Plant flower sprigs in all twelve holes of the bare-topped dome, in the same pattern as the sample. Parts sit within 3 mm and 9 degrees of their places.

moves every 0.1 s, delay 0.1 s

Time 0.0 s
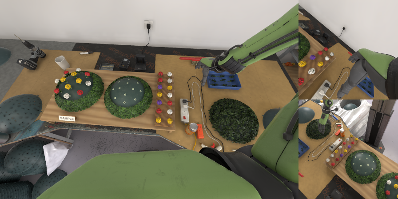C562 R569628353500600500495500600096t515488623i521606624m504606625r487607622e588514302 E497562

hold
E490499
E465498
E433496
E407495
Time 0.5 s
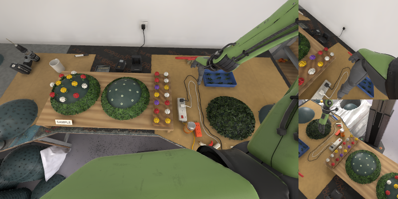C562 R560628358500600500487500599096t515488623i521606624m504606625r487607622e583514308 E493561

E400495
E415496
E446497
hold
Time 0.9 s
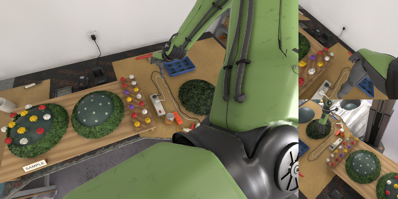C561 R513628370500600500454500589096t515488623i521606624m504606625r487607622e552514331 E472560

hold
hold
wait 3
R500499500
R500494500e500494500
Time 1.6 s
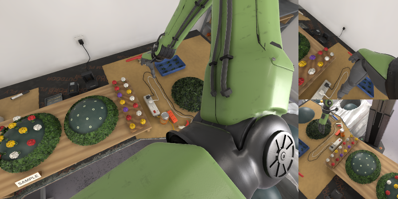C560 R500628370500600500446500584096t515488623i521606624m504606625r487607622e542514336 E467560

R500486500e499486500
R500478499e501479500
R500473499e504476499
R500472499e504475499
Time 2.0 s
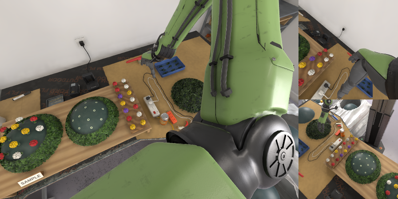C560 R500628370500600500446500584096t515488623i521606624m504606625r487607622e542514335 E467560

R500475500e501477499
R500482500e496480501
R500491500e496489501
hold
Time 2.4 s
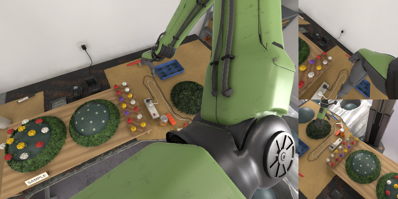C560 R500628371500600500446500584096t515488623i521606624m504606625r487607622e542514336 E467560

hold
hold
hold
hold
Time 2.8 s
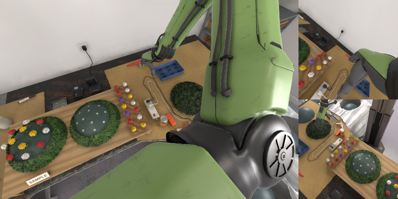C560 R500628370500600500446500584096t515488623i521606624m504606625r487607622e542514336 E467560

B500500506
B500500519
R499500500 B500500535
R497500500 B500500550
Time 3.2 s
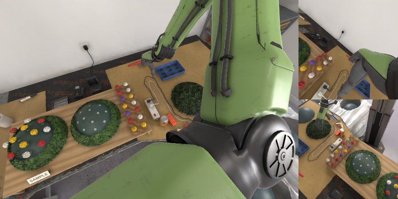C560 R500628371500600500446500584096t515488623i521606624m504606625r487607622e542514336 E467560

B500500561
B500500569
B500500573
R499500499 B500500573
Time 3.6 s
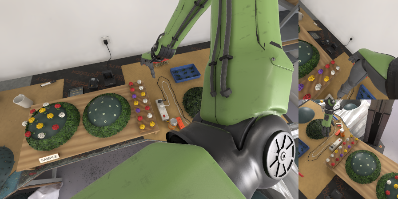C560 R500628370500600500446500584096t515488623i521606624m504606625r487607622e542514335 E467560

B500500569
B500500562
B500500550
R501499500 B500500537
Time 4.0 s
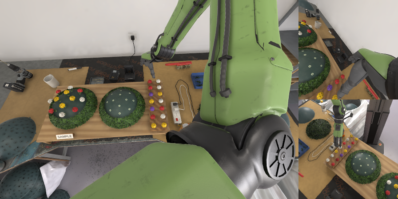C560 R499628370500600500446500584096t515488623i521606624m504606625r487607622e541514335 E467560

R503499500 B500500522
hold
R503500500
hold
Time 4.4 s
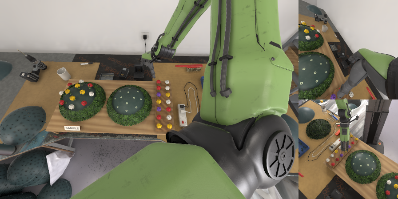C560 R500628370500600500446500584096t515488623i521606624m504606625r487607622e542514336 E467560

hold
hold
hold
hold
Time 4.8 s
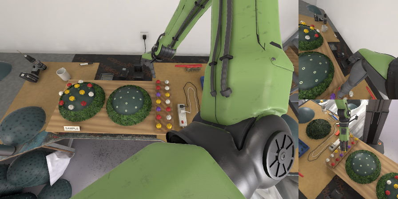C560 R500628371500600500446500584096t515488623i521606624m504606625r487607622e542514336 E467560

Ri501500500r500495501
Rm501500500r500472499
Ri502500500m502500500r501440477
Rr502440452
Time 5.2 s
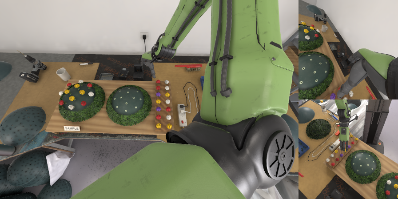C560 R500628371500600500446500584096t515488623i522605624m504606625r487598623e542514336 E467560

Rr504465451
Rr502491466
hold
Rr500500494
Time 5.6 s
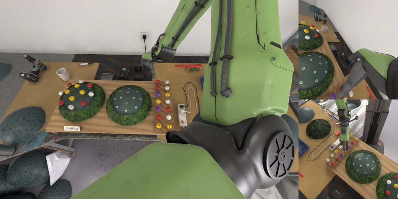C560 R500628371500600500446500584096t515488623i523606624m506606625r490540572e542514336 E467560

R502501497t500506501i501490501m500493500
R506504489501498499500t500512501i501485501m500488500
R513507478501496498500i500486501m500488500
R519511467501493497500t500513500i500489500m500488500
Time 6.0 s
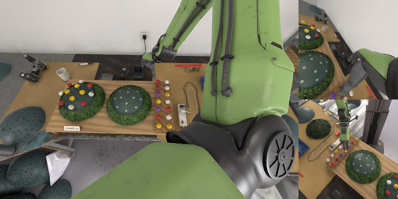C560 R501629369501600501445500583090t515493624i524596626m506600625r490540566e544515336 E467560

R524514461500492497500t500513500i500488500m500488500
R527517457499491497500t500514500i500489500m500488500
R526517459498490499500t500513500i500490500m501488500
R523515465498490502500t500505500i500495500m501493500
